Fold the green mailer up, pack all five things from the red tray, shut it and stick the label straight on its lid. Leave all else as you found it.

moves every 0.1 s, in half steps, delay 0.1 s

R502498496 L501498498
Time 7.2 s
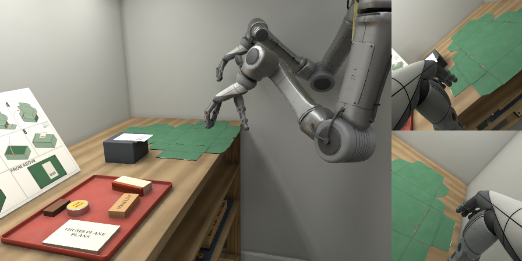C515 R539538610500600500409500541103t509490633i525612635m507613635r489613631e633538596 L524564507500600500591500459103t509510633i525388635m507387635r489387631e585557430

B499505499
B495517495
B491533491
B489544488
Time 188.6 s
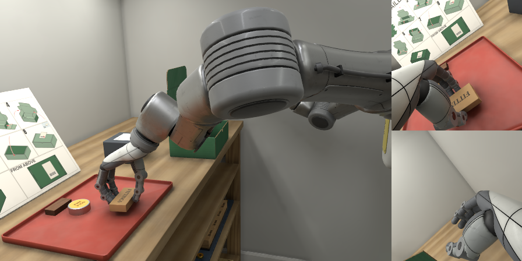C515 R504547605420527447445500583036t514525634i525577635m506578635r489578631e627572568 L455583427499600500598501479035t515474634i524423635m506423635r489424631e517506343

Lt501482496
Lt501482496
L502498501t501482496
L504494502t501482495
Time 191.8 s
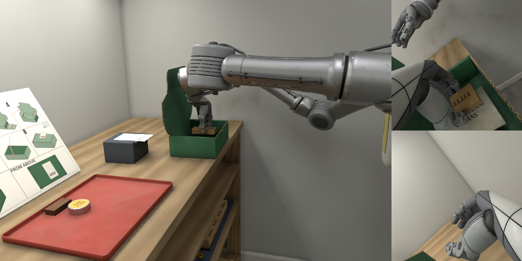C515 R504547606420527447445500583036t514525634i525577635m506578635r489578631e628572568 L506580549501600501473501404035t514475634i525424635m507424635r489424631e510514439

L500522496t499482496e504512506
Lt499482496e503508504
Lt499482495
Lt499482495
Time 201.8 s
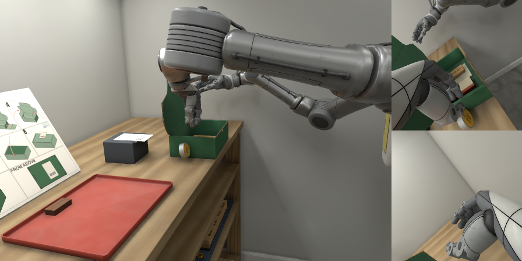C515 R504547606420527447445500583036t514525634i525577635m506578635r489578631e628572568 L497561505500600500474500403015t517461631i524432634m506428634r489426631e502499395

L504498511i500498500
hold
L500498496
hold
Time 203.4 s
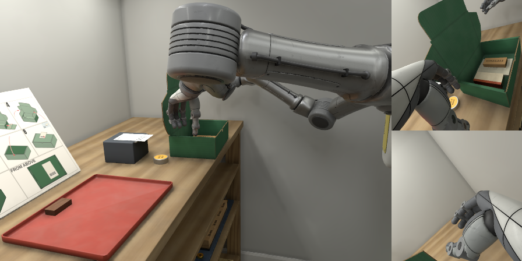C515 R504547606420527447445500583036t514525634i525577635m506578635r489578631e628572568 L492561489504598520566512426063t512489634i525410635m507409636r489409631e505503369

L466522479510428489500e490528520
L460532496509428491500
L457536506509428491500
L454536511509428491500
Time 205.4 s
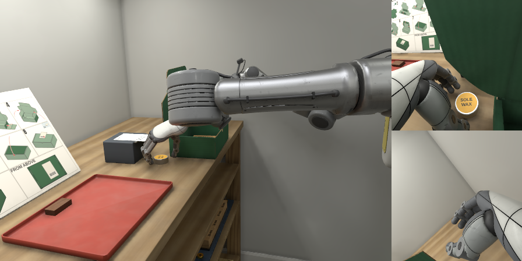C515 R504547606420527447445500583036t514525634i525577635m506578635r489578631e628572568 L469586501487594533595502533063t512489634i525410635m507409636r489409631e500525404

L496510518
L495506515
L497504510
hold
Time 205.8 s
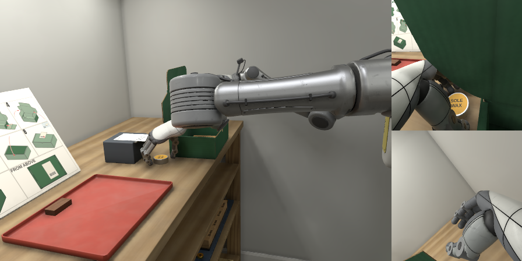C515 R504547606420526447445500583036t514525634i525577635m506578635r489578631e628572568 L468588506486593533594502534063t512489634i525410635m507409636r489409631e501527409

hold
L501500498t500499500m500501500
Lt501495500i500504500m500504500r500504500
Lt501492500i500507500m500508500r500507500
Lt502490500i500510500m500510500r500511500
Lt502491500i500510500m500506500r500512500
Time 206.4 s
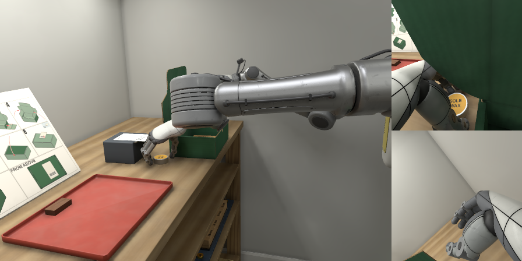C515 R504547606420526447445500583036t514525634i525577635m506578635r489578631e628572568 L468588506486593533594502534055t513485634i525413635m507413636r489411631e501527409

Lt501497500i500505500m500506500r500505500
Lt500501500i500499500m500502499r500504500
Lt500495499i500501500m500504499r500503500
Lt501488498i500505499m500504498
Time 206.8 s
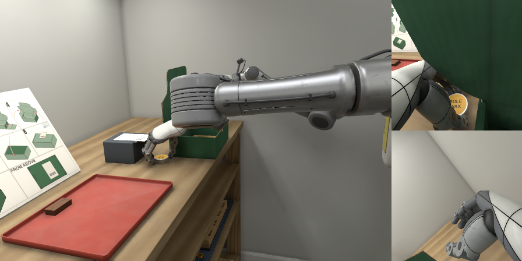C515 R504547606420526447445500583036t514525634i525577635m506578635r489578631e628572568 L468588506486593533594502534045t513481634i525421635m507418636r489420631e501527409

Lt501485497i499507498m500505498
Lt501487498i499505499
Lt501486497i499506499m500509498r499504500
L501502498t501486498
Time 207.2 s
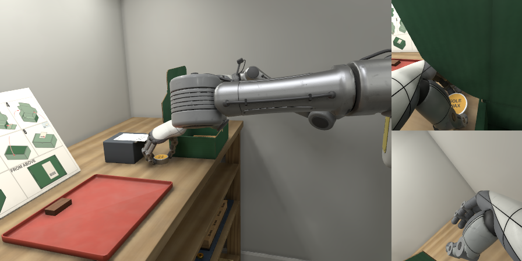C515 R504547606420526447445500583036t514525634i525577635m506578635r489578631e628572568 L468588506486593533594502534042t514478634i525423635m507418635r489421631e501527409

Lt501486498
Lt501486498r500501500
Lt501486497
Lt501486497
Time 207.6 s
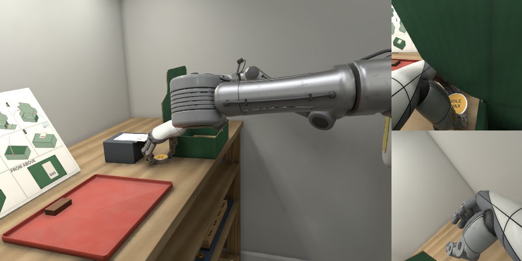C515 R504547606420526447445500583036t514525634i525577635m506578635r489578631e628572568 L468588506486593533594502534041t514479634i524423635m507418635r489423631e501527409

Lt500486497
Lt500486497
L504498497t500486498
L504492495t500486498
L505486489t500486498
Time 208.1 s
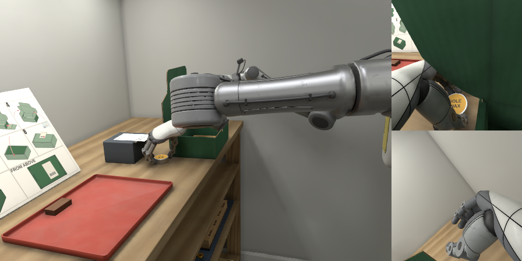C515 R504547606420526447445500583036t514525634i525577635m506578635r489578631e628572568 L468588506486593533594502534042t514479634i524423635m507418635r489423631e501527409

L508478479t500486497r500503500
L511474468500500500500t500486497m499508499e496480476
L513468460t500486497i500505499
L516464454t500486497
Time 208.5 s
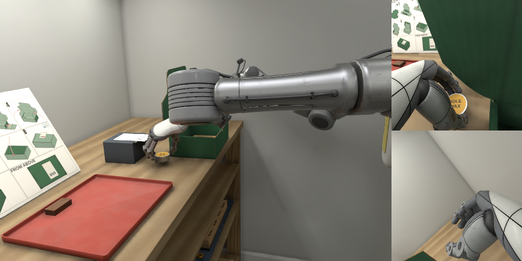C515 R504547606420526447445500583036t514525634i525577635m506578635r489578631e628572568 L470584501486593533594502534041t514479634i524423635m506419636r489425632e500524405

L518464453t500486497
L515474465t500486498r500503499
L506486483t500486498
Lt500486498
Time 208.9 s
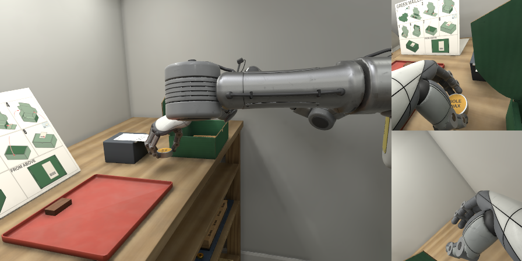C515 R504546606420526447445500583036t514525634i525577635m506578635r489578631e628572568 L473578493486593533594502534041t514479634i525424635m506418636r489425631e499520396

Lt500486498m501508498r500502500
Lt500486498
Lt500486498
Lt499486497r500503499
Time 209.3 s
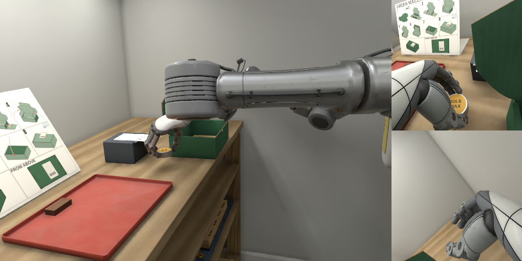C515 R504547606420526447445500583036t514525634i525577635m506578635r489578631e628572568 L472578493486593533594502534041t514479634i525424635m507418636r488425632e499520396

L499498497t499486497
L497498496t499486497
L500498496t499486498
Lt499486498r501502499
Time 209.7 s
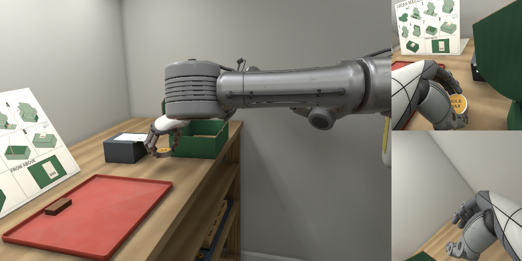C515 R504547606420526447445500583036t514525634i525577635m506578635r489578631e628572568 L472578492486593533594502534041t514479634i525424635m507418636r488425631e499520396

Lt499486498
L503496499t499486497
L516488499500506500500t499486497i499503500r500501500
L532476498500512500500t499486497
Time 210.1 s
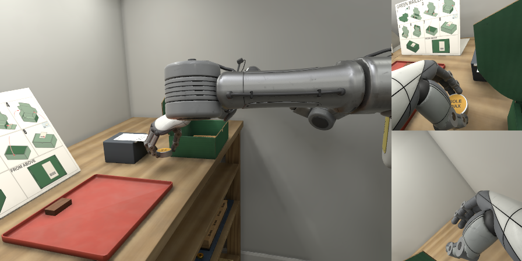C515 R504547606420526447445500583036t514525634i525577635m506578635r489578631e628572568 L473577492486593533594502533041t514479634i525424635m507418636r489425631e499520396

L550464498500518500500t499486498e501474485
L564454502500526500500t499486497r500502499
L573446525500536500500t499487497
L574446550498546499500t499487497
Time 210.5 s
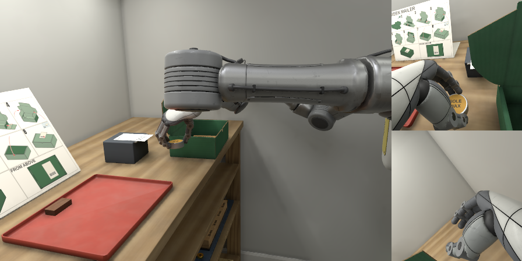C515 R504547606420526447445500583036t514525634i525577635m506578635r489578631e627573568 L484569493491593535598502518041t514478634i525424635m507418636r489425631e500515392

L561460584499548497500t499487497r500501500e500482545
L545476609501546498500t499487497e501492570
L532490621500536500500t499486497e504506591
L526506615502526501500t499487498e508518593
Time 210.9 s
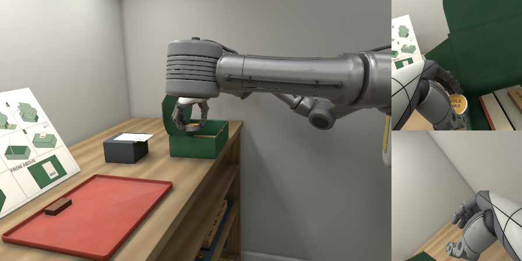C515 R504547606420526447445500583036t514525634i525577635m506578635r489578631e627572568 L496562513504594535599502484041t514478634i525424635m507418636r488424631e500511401

L520532586503516499500t499487498e509532573
L512560548503510499500t498487498r501502499e507546546
Re497498501 L504572520t498488498e503552521
L501566503t498488498i500499500e501550512
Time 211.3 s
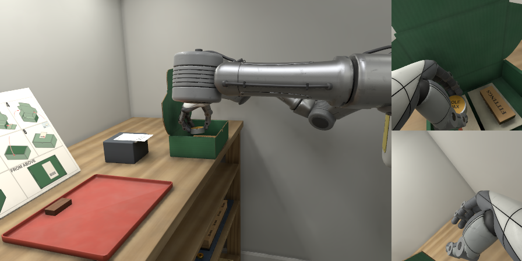C515 R504547606420526447445500583036t514525634i525577635m506578635r489578631e628572568 L500571529508594534596501473038t514477634i524427635m507418636r488423631e502516416

L500556496t498489498e501544503
L499536497t497493499i501497501m499507498r500502500e501530503
L501518498t497494499i501500500e501516503
Lt497492498i500502499e501506503
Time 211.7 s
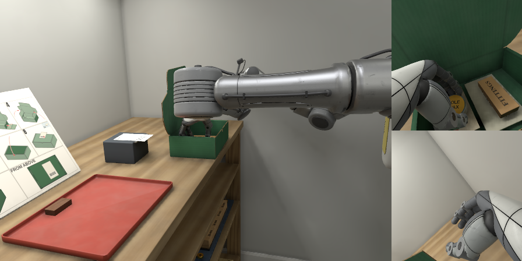C515 R504547606420526447445500583036t514525634i525577635m506578635r489578631e628572568 L500581529508593535596502473040t514478634i525424635m507419636r489423631e502524417

Lt498490498i499503499
Lt498488497i499503499
L502502496500500500500t498490499m500505499
Lt499497500i500501500m500502500r500501500
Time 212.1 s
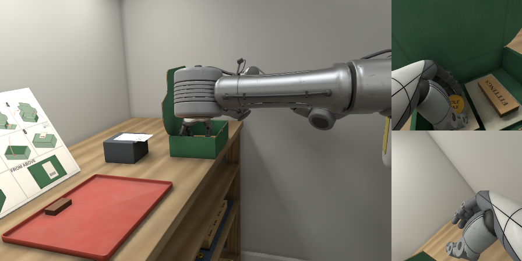C515 R504547606420526447445500583036t514525634i525577635m506578635r489578631e628572569 L500581529508593535596502473039t514478634i525426635m507419636r488423631e502524417

L501500498t500501500i500499500m500499500r500499500
L501498498
L501496498t500501500i500499500m500499500r500499500
Lt500501500i500498500m500499500r500498500
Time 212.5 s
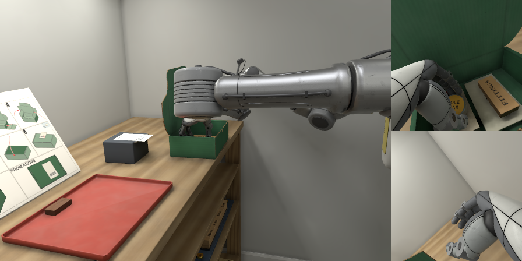C515 R504547606420526447445500583036t514525634i525577635m506578635r489578631e628572569 L500581529508593535596502473042t514480634i525425635m507418636r488422631e502524417

L502490496t500503500i500496500m500497500r500496500
L502470496t499506500i500491501m500494500r500491500
L500446496t499507500i500489501m500493500r500490500
L499422488i500491500e497452487
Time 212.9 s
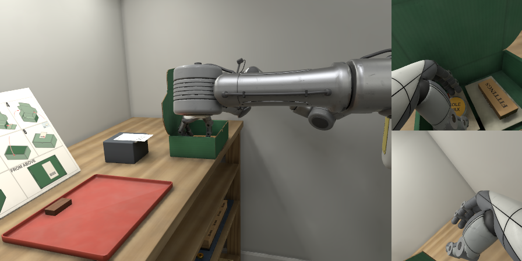C515 R504547606420526447445500583036t514525634i525577635m506578635r489578631e628572569 L500577529508593535596502473053t513485634i525418635m507413636r488415631e502523417

L496412471i500495500e497440474
L491432433
L484460396
L478482378
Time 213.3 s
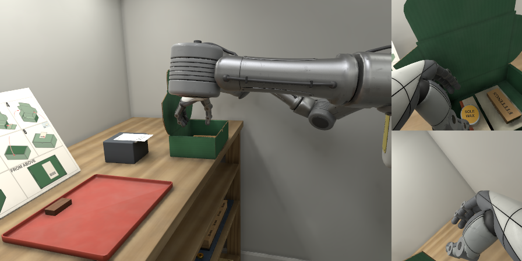C515 R504547606420526447445500583036t514525634i525577635m506578635r489578631e628572568 L498562519507593535596502474061t512488634i525411635m507410636r488410631e501512409

L472492375498500499500e503486381
L458500381496500500500e511482387
L444506388493500501500e517484397
L427512399488502501500
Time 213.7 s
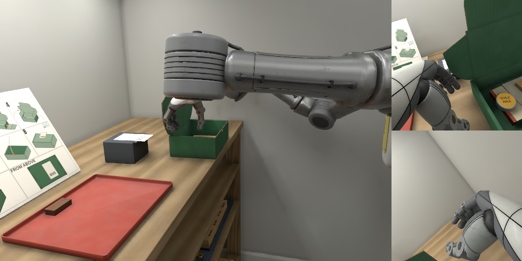C515 R504546606420526447445500583036t514525634i525577635m506578635r489578631e628572568 L490561494507594534596503474061t512488634i525411635m507410636r488410631e501509383

L415514409487502503500
L410514416487500503500
L408516415487500503500e517492452
L409514417487500505500e515492461
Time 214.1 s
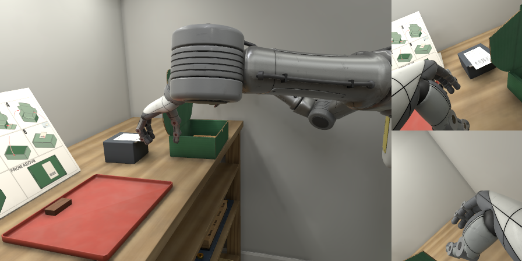C515 R504547606420527447445500583036t514525634i525577635m506578635r489578631e628572568 L472564474506597525596501472061t512488634i525411635m507410636r488410631e505507366

L409512417487500505500e512496470
L409514417487500505500e510500476
L408514419488500505500e507502481
L410514420488500505500e504500491
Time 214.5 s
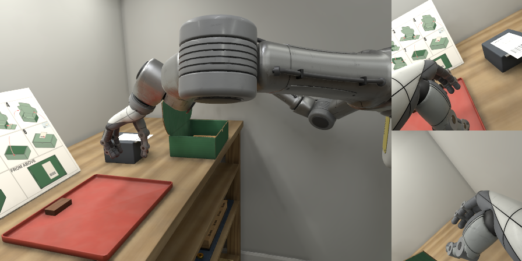C515 R504546606420527447445500583036t514525634i525577635m506578635r489578631e628572568 L449568454503599515596501471061t512488634i525411635m507410636r488410631e509505357

L411516418488500505500
L411514418488500505500
L412514421487500505500
L418516426487500505500
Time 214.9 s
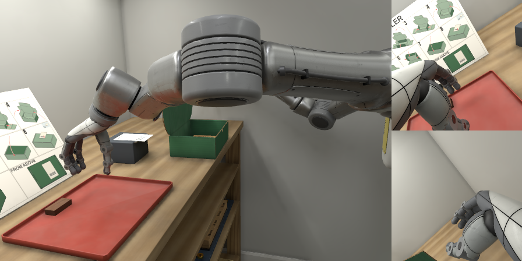C515 R504547606420527447445500583036t514525634i525577635m506578635r489578631e628572568 L431572439501600508596501471061t512488634i525411635m507410636r488410631e510506356

L427520435488500505500
L454532457e489518519
L479542479e490518515
L496528494498500504500
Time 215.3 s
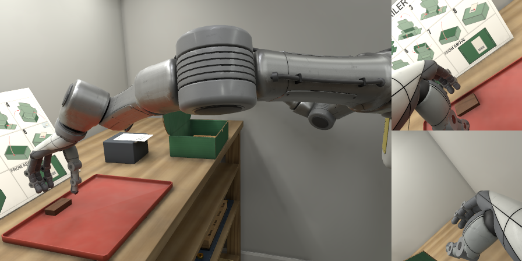C515 R504547605420527447445500583036t514525634i525577635m506578635r489578631e628572568 L418578427499600501595501470061t512488634i525411635m507410636r488410631e508509358

hold
hold
hold
L502498501
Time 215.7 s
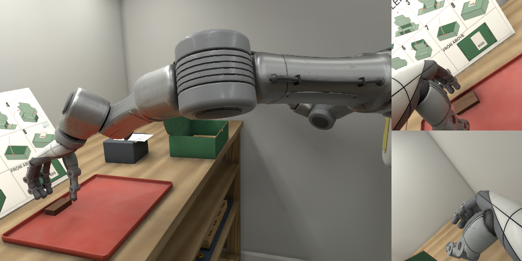C515 R504547605420527447445500583036t514525634i525577635m506578635r489578631e628572568 L417581426498600500595502470061t512488634i525411635m507410636r488410631e508510359

hold
L504500502t501495500i500503500m500504500r500504500
L506506505500502500500t501494500i500505500m500505500r500505500
L506510505i500505500m500506500r500505500
L504512502t501496500i500505500m500505499r500505500
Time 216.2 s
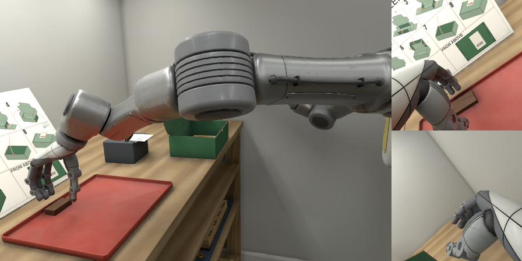C515 R504547605420527447445500583036t514525634i525577635m506578635r489578631e628572568 L418582427498600500595502469053t513484634i525414636m507414636r488414631e507511359

L503512499t500497500i500502500m500502499
L503512499t500501500i500501500m500502500r500501500
L504512502t500501500i500501500m500500501r500501500
L504512502t500495500i500504500m500502500
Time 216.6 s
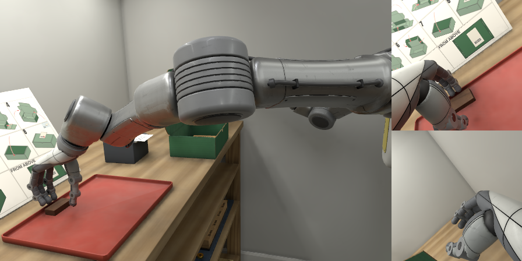C515 R504547605420527447445500583036t514525634i525577635m506578635r489578631e628572568 L418585427498600500595502469048t513482634i525417636m507418635r488417631e507512359

L507508499t500499500i500501500m500501500
L511502496t500499500
L516498495
L521496494
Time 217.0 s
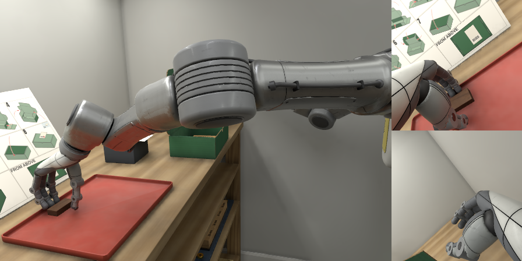C515 R504547605420527447445500583036t514525634i525577635m506578635r489578631e628572568 L419587427498600500595502469045t514480634i525419636m507419635r488418631e507513359

L522498495
L521498494
L516494495
L507490499
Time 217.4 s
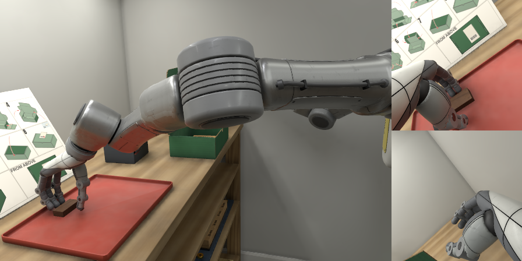C515 R504547605420527447445500583036t514525634i525577635m506578635r489578631e628572568 L423587425498600500595502470045t514480634i525419636m507419636r488418631e509513355

L495490502
L484494505
L483500507
L489508504
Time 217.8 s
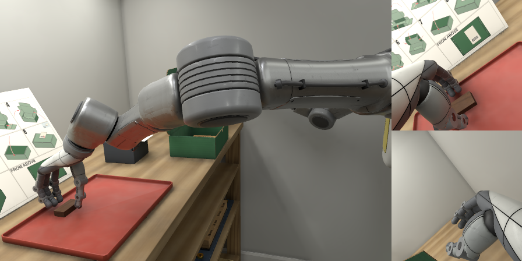C515 R504547605420527447445500583036t514525634i525577635m506578635r489578631e628572568 L421586426499600501595502469045t514480634i525419636m507419636r488418631e508512356

L496510503
L500512500
L503508499
L503504499
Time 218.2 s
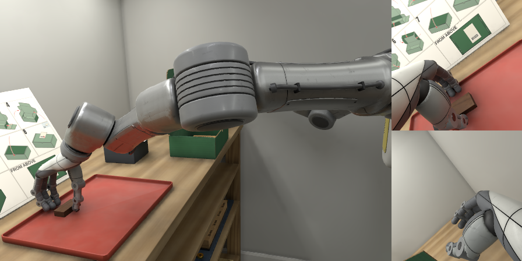C515 R504546605420527447445500583036t514525634i525577635m506578635r489578631e628572568 L419588426498600501595502469044t514480634i525419636m507420635r488418631e507514358

Lm500498500
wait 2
Lt500497500i500504500m500503500r500503500
L504502500t501494500i500507500m500507500r500507500
L505502498t502490500i500510500m500510500r500510500
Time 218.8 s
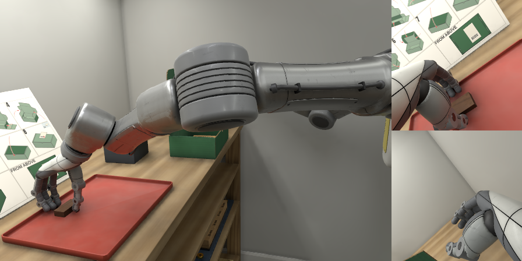C515 R504547605420527447445500583036t514525634i525577635m506578635r489578631e628572568 L419589426498600500595502469042t514480634i525421636m507421635r488420631e507514358

L505502498t502489500i500511500m500511500r500511500
L505502498500498500500t502489500i500506500m500504500r500505500
Lt501494500i500505500m500504500r500505500
L504502500t500498499i500503499m500501499r500506500
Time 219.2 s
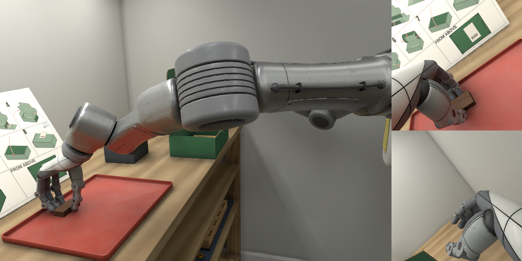C515 R504546605420527447445500583036t514525634i525577635m506578635r489578631e628572568 L420588426499600500595501470025t515471635i525430636m507430635r488430631e508514358

L504502500t500494498i499506498m500503499r500504500
Lt501489497i499507498m500503499
L504500500t501489497r500502499
L504496500t501488497i499507498m500503499
L503490499t501488497
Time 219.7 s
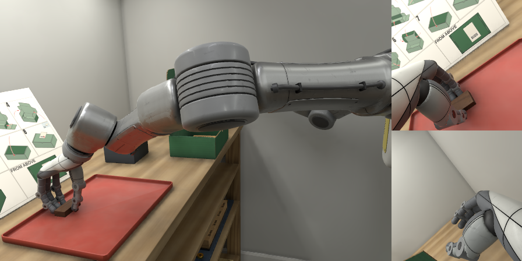C515 R504547605420527447445500583036t514525634i525577635m506578635r489578631e628572568 L420589426499600500595501470024t515472634i525432636m507431635r488433632e508514358

L503480499t501488498
L504472500t501488497
L504460500t501488497
L503454499t501488497e499480506
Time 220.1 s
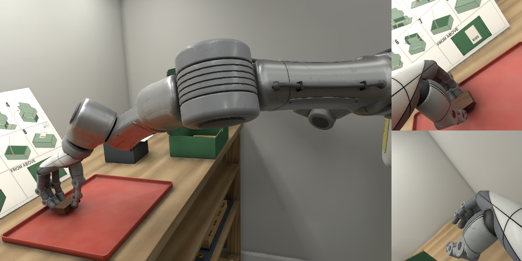C515 R504547605420527447445500583036t514525634i525577635m506578635r489578631e628572568 L420586426499600501595501470024t515472634i524432636m507432635r488433632e508513357

L502466501t501488497i500507498e498484508
Lt501488497e499496506
Lt501488497
Lt501488497
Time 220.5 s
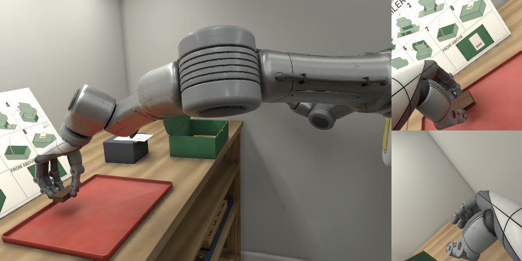C515 R504546606420527447445500583036t514525634i525577635m506578635r489578631e628572568 L421579426498600501595502470023t515472634i525432636m507432635r488433632e509509356

Lt501488497
Lt501488497
Lt501488497
L504496502t501488497
Lt501488497
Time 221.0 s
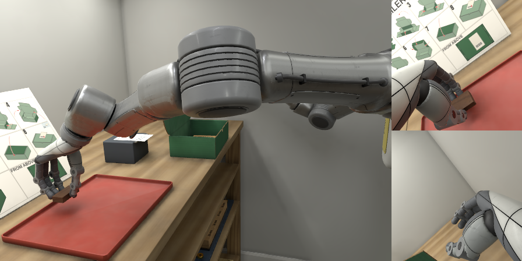C515 R504547605420527447445500583036t514525634i525577635m506578635r489578631e628572568 L421579426499600500595502470023t515472634i525432636m507432635r488432632e509509356

Lt501488497
L502498501t501488497
Lt501488497
L505486503t501488497
L509462504t501488497
L528452520t501488497
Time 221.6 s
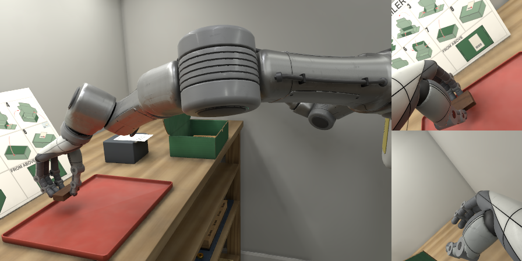C515 R504547605420527447445500583036t514525634i525577635m506578635r489578631e628572568 L421576427499600500595502470023t515472634i525432636m507432635r488432632e509508356

L556458545t501488497
L577472567500498500500t501488497
L588478579t501488497e493488519
L595484584t501488497e489490528
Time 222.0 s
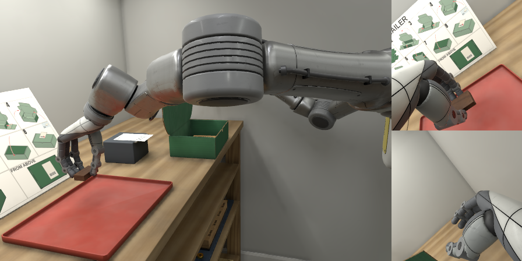C515 R504546605420527447445500583036t514525634i525577635m506578635r489578631e628572568 L433570437498600501596502471023t515472634i525432636m507432635r488432632e510506356

L598486586t501488497e486494533
L598486586500498500500t501488497e483496543
L598486586t501488497e481496553
L598484586t501488497e479498561
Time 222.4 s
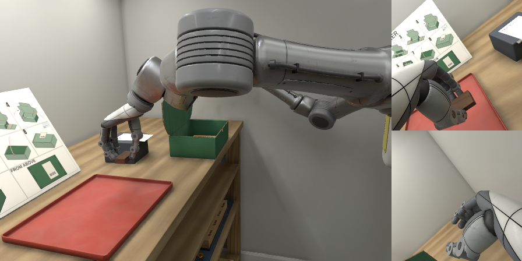C515 R504547605420527447445500583036t514525634i525577635m506578635r489578631e628572568 L453567455497600501596503472023t515472634i525432636m507432635r488432632e508503361

L598484586499500497500t501488497e479496570
L598486586t501489497r501503499e479498579
L598486586499498497500t501489497e481496584
L595486587t501488497r500503499e485494595
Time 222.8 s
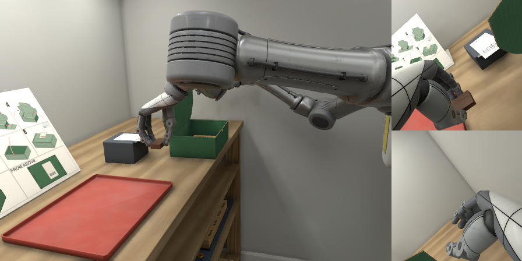C515 R504547606420527447445500583036t514525634i525577635m506578635r489578631e628572568 L474564474498600501596502473023t515472634i525432635m507432635r489433632e504503374

L592486590t501488497e488496601
L579488597t501488497e494498613
L563490607500500500500t501488497e500500623
L548494615t501488498e508504629
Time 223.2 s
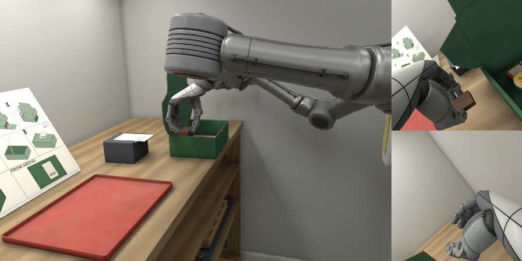C515 R504547606420527447445500583036t514525634i525577635m506578635r489578631e628572568 L492562494498600500596502474023t515472634i525432635m507432635r489433632e502501395

L537496620t501488498e517506629
L530498621t501488497
L525498621t501488497
L525498621t501488497
